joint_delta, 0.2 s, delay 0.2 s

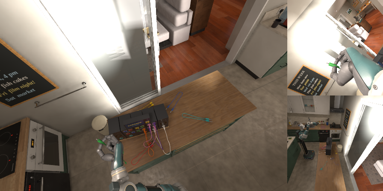R joints 128 34 -65 82 -124 70 -47, 579 -71 1655, 69 72 5, 73 -69 0, 1, tips 18 34 106, 19 55 108, 6 45 63, -10 43 56, -22 42 51. Torso joints 708. Base. Camera 389 -301 2213, 54 -1 -84, -23 -96 -14

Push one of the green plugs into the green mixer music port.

R500500500499500500499499t501506497i501493496m500500500r500500500l500500500 B484563493
